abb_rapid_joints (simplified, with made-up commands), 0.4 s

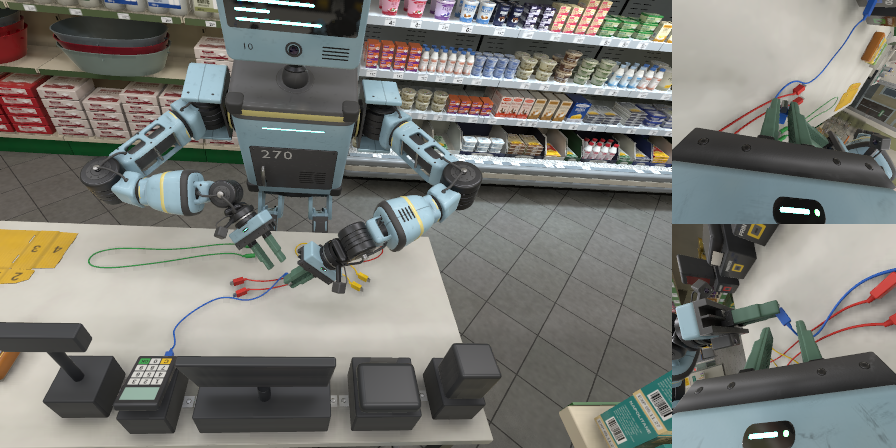R joints 90 43 -82 132 37 -54 109, 448 -28 964, 50 61 -62, 0 -71 -70, 34. L joints 110 37 -100 102 109 -38 54, 492 16 941, 3 -71 -71, 2 -71 71, 13. Torso joints 439. Base. Camera 1047 46 1665, -73 8 -68, 3 100 9
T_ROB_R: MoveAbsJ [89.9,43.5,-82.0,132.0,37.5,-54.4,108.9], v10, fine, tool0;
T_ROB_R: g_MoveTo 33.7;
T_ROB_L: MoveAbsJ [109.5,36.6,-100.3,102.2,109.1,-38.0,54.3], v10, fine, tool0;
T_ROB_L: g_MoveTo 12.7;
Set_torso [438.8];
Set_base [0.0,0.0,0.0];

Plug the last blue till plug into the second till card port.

T_ROB_R: MoveAbsJ [90.7,45.7,-87.2,128.0,35.0,-39.0,95.4], v60, fine, tool0;
T_ROB_L: MoveAbsJ [109.9,36.7,-100.2,102.4,109.1,-38.1,54.6], v10, fine, tool0;
T_ROB_L: g_MoveTo 0.0;
Set_torso [437.4];
Set_base [0.1,0.0,0.0];
